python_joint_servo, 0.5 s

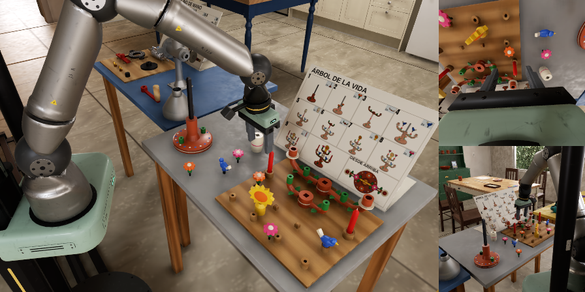R joints -13 24 -9 102 10 47 -30, 569 66 972, 13 7 -99, -48 88 0, 59. Torso joints 489. Base. Camera 372 -649 1514, 9 79 -60, 99 -12 -1
arm.servo_j([-0.223, 0.419, -0.157, 1.778, 0.172, 0.817, -0.525])
arm.gripper.move(0.059)
torso.move(0.489)
base.move(0.000, 0.000, 0.000)

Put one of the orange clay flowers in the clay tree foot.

arm.servo_j([-0.090, 0.536, -0.039, 1.858, 0.260, 0.588, -0.826])
arm.gripper.move(0.056)
